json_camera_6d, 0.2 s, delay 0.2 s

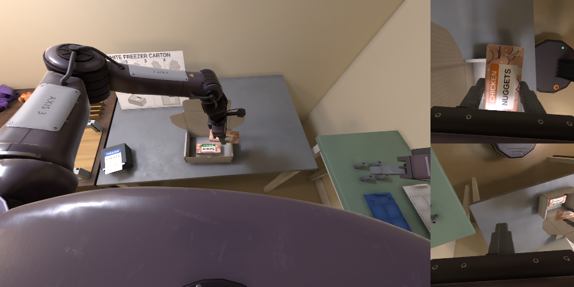R 434 72 434, -23 18 96, -97 -14 -21, 0. L 39 -35 713, 21 46 86, -10 89 -45, 57. Base. Camera 809, 0 -45 -89
{"right": {"position": [0.434, 0.072, 0.434], "rotation": [-0.094, 0.974, -0.205, -0.968, -0.137, -0.210], "gripper": 0.000}, "left": {"position": [0.039, -0.035, 0.713], "rotation": [0.972, -0.011, -0.233, -0.097, 0.889, -0.448], "gripper": 0.057}, "base": [0.000, 0.000, 0.000]}

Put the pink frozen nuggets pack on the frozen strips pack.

{"right": {"position": [0.434, 0.072, 0.434], "rotation": [-0.095, 0.974, -0.205, -0.968, -0.138, -0.211], "gripper": 0.000}, "left": {"position": [0.039, -0.035, 0.712], "rotation": [0.973, -0.010, -0.231, -0.097, 0.888, -0.449], "gripper": 0.049}, "base": [-0.036, 0.020, 0.111]}
